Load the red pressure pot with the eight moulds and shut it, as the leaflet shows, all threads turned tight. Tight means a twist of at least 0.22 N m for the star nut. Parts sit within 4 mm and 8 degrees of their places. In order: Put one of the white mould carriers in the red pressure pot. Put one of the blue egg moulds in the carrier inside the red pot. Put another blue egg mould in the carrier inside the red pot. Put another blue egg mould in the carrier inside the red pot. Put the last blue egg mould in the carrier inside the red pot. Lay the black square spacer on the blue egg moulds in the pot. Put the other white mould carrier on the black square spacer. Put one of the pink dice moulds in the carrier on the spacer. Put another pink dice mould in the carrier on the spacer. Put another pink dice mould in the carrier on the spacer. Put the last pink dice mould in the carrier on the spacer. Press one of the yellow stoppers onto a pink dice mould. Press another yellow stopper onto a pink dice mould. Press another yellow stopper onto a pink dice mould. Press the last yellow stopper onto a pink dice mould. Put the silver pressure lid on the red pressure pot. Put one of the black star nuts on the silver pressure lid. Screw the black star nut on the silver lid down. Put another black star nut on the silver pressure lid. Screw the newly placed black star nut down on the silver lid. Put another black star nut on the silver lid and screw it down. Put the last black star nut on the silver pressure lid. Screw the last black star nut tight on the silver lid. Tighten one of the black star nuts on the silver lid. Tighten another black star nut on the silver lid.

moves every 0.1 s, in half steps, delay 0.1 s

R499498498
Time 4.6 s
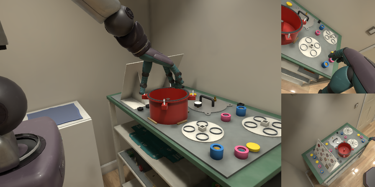C519 R510548397500600500592500540096t515488623i521606624m504606625r487607622l472604602e434443336

hold
Ri501500500r500489501l500498501
Ri502500500m501500500r500458494l502476507
Ri502500500m502500500r502437467l506446496
R499500496m502500500r503451448l507440468
Rl505463455
Rl501490465
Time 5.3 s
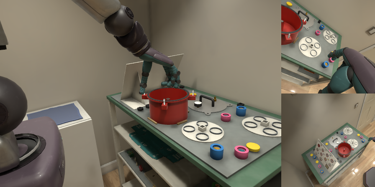C519 R510548397500600500592500540096t515488623i523605624m506606625r489543590l477549597e434443336

Rl500500486
Rr500500495l500501494
R499494498
R499480498e500482500
R499462498e500464500
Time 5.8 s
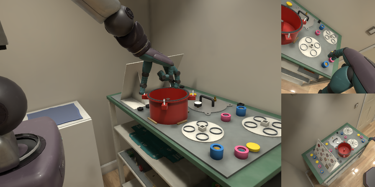C519 R510548397500600500592500540096t515488623i523606624m506606625r490540567l478539560e434443336

R500442497e499448498
R500432497e495442496
R500432497e495442496
R498438497e496444498
R498444497e500444500
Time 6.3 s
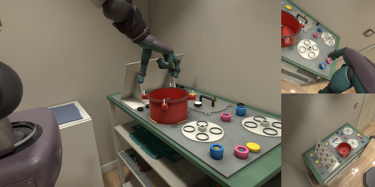C519 R510538397500600500592500540096t515488623i523606624m506606625r490540566l479539560e433434335

R499454498e505444504
R500468497e509456506
hold
hold
hold
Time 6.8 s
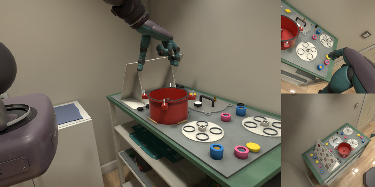C519 R510530397500600500592500540096t515488623i523606624m506606625r490540566l479539560e434424336

hold
B501501500
B503505501
B508512502
R498500501 B513521503
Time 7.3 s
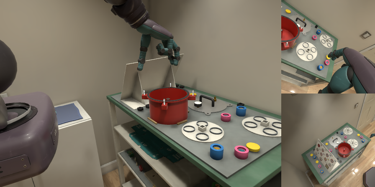C519 R510529398500600500592500540096t515488623i523606624m506606625r490540566l479539560e434424337

B518528504
B522535506
B526541507
B529546507
B532550507
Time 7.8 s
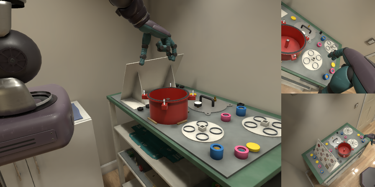C519 R511529421500600500591500542096t515488623i523606624m506606625r490540566l479539560e436424355

B534554508
B536557509
B538559510
B539560510
B538561510
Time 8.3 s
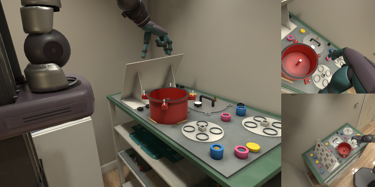C519 R513529459500600500589500545096t515488623i523606624m506606625r490540566l479539560e440424390

B537560509
B536558509
B535554509
B532550508
B530546507
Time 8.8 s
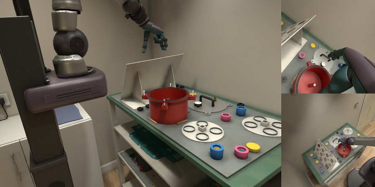C519 R514530502500600500588500548096t515488623i523606624m506606625r490540566l479539560e444424434

B526541506
B522535506
B518528505
B514521503
B509514502
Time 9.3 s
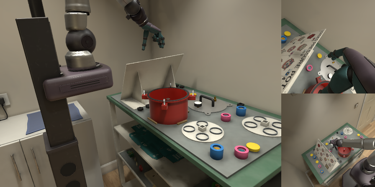C519 R514530525500600500587500550096t515488623i523606624m506606625r490540566l479539560e445424455

hold
hold
hold
hold
hold
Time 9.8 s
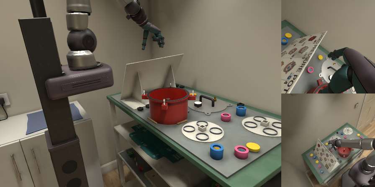C519 R514529525500600500587500550096t515488623i523606624m506606625r490540566l479539560e445424456

hold
hold
hold
E499500
E486505
E459515
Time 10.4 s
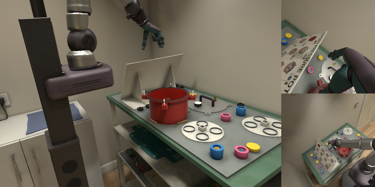C519 R514530526500600500587500550096t515488623i523606624m506606625r490540566l479539560e445424457

E424528
E395538
E379544
E383542
E405534
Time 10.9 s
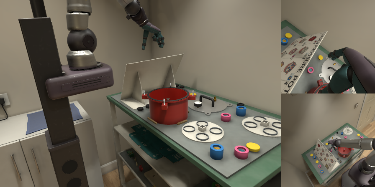C519 R514530526500600500587500550096t515488623i523606624m506606625r490540566l479539560e445424457

E440522
hold
hold
hold
hold
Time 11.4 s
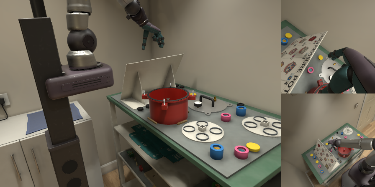C519 R514530526500600500587500550096t515488623i523606624m506606625r490540566l479539560e445424457

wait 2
R511512474t500505501i500493501m500494500
R524526447t500512501i500485501m500488500
R540544417502500501500t500513501i500486501m500488500
R548554400t500513500i501489500m500488500
R549556396501502503500t500512500i501489500m500488500
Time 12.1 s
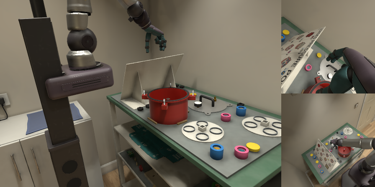C519 R517534518500600500587500550077t515500624i523591626m506594625r490540566l479539560e446424457

R547554404502502501500t500513500i500490500m500488500
R544550411502502501500t500513500i500489500m500488500
R542554411502502501500t500502500i500499500m500499500
R546558406t501514498i499493499m500493498r500501498l500500498
R548562400502502501500t500503500i500497500m500495500r500501500l501500500
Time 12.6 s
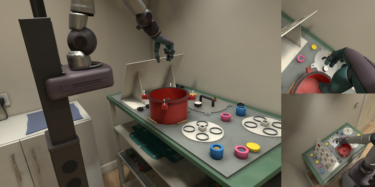C519 R527545500498600501587501549049t515515624i524578626m506580625r490540566l479539560e456425454

R554574387504502501500i500497500m500496500
R558584376t500508499i500495499m500496500r500499500l501500500
R563596369504502501500t500499500i500500499m500499500r500499500l500500501
R563602367i500501500
R563608369501502503500
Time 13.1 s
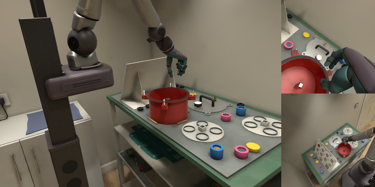C519 R540564475497600503587501548037t515522624i524573625m506574625r490540566l479539560e480437431

R559610372501502503500
R558612376
R554612381502502501500l500500499
R550608388
R547602398
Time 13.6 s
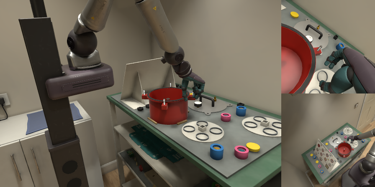C519 R552586450495600505588502548039t515520624i524574625m506574625r490540566l479539560e492460404

R540590412502500501500
R533576427
R520552452
R511528474
hold
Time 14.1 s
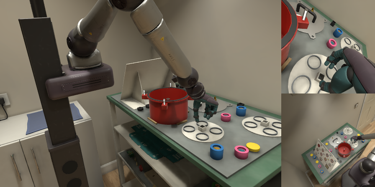C519 R558600437495600506588502548039t515520624i524574625m506574625r490540566l479539559e491479389

hold
hold
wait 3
R495496503
hold
hold
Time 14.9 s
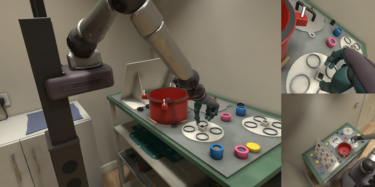C519 R558601437495600505588502548039t515520624i524574625m506574625r490540566l479539559e491480388

hold
hold
R498514499t500505500i500496500m500496500
R498530499
R496546501i500496500m500496500
R497548501t500503500i500496500m500496500
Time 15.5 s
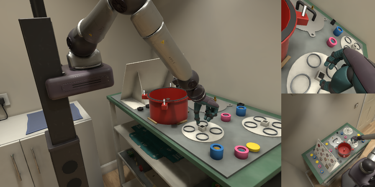C519 R558602437495600505588502548033t515523624i524571625m506571625r490540566l479539559e492481388

R497540501t500503500i500496500m500496500
R498524499t500503500i500496500m500496500
R497512501t500504500i500496500m500496500
Ri500496500m500496500
R497500501t499499500i500495500m500501500
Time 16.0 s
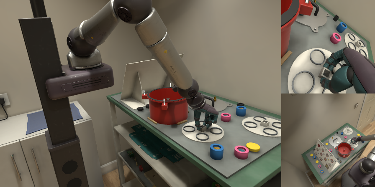C519 R558610437495600505588502548023t516527624i524565625m506565625r490540566l479539559e494487388

Rt500505499i500499499m500499499
Rt501514496i499496498m500495498r500501498l500500498
Rt502522493i499492497m500491496r500500497
Ri499491497m500490496r500500497l501500497
Ri499490497r500500497
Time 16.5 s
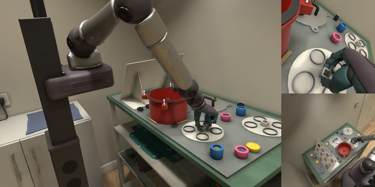C519 R558610437495600505588502548020t515529624i524564625m506564625r490540564l479539558e495487388

R499486497r500500497l501501498
R502464494r500500497l501501498
R505426491r500500497l500500498
R505386491l500500498
R499354497r500501497l500500498
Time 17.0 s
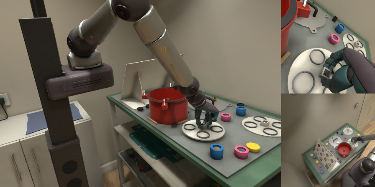C519 R559605436495600505588502548020t516529624i524564625m507564624r491540560l479540554e492484388

R491336509
R472342533
R455360559r499501499l500501499
R434390585500498500500
R417424609
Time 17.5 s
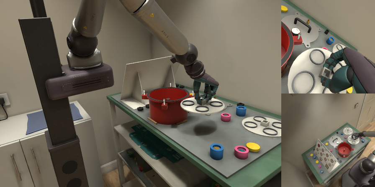C519 R556576439495600505588502548020t516529624i524564625m507564624r490541557l479540552e480463390

R405456627t502519494r500502499l500501499
R400486635499498502500
R404510637
R411530628502498501500
R427544613502498501500
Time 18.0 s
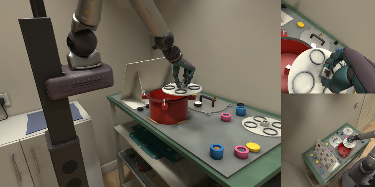C519 R539567463495600505587502549020t516529624i524564625m507564624r490543556l478542551e479442416

R442552592
R459546566500498500500
R475530538
R489514515
hold
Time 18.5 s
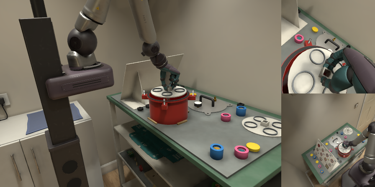C519 R528576481494600505587502550020t516529624i524564625m507564624r490543556l478542551e490441440

hold
hold
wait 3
R499498497
Rt503519494
hold
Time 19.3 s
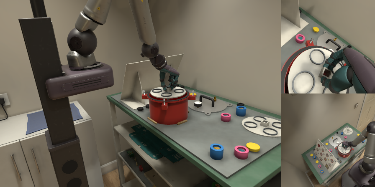C519 R528577482495600505587502550020t516529624i524564625m507564624r490543556l478542551e491441441

R497498497
hold
hold
R497520497
R497542497501498498500
